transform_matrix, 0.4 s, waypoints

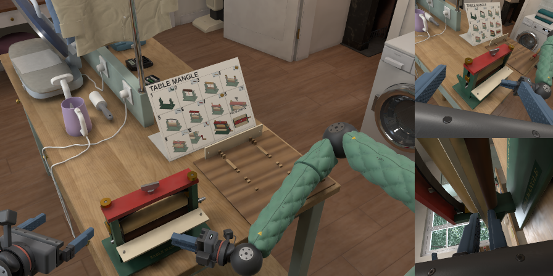R 652 199 90, 82 57 0, 0 0 -100, 13. L 630 471 364, 53 -76 -37, -82 -58 0, 110. Base. Camera 1 536 1032, 65 -45 -62, -58 -81 -1
right matrix: 0.574 -0.003 0.819 0.652 -0.819 0.002 0.574 0.199 -0.003 -1.000 -0.001 0.090; gripper: 0.013
left matrix: 0.216 -0.817 0.534 0.630 -0.302 -0.576 -0.759 0.471 0.928 0.003 -0.372 0.364; gripper: 0.110
base: 0.000 0.000 0.000

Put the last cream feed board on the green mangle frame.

right matrix: 0.641 0.089 0.762 0.629 -0.757 -0.085 0.647 0.138 0.122 -0.992 0.013 0.108
left matrix: 0.216 -0.817 0.534 0.629 -0.304 -0.576 -0.759 0.470 0.928 0.002 -0.373 0.365
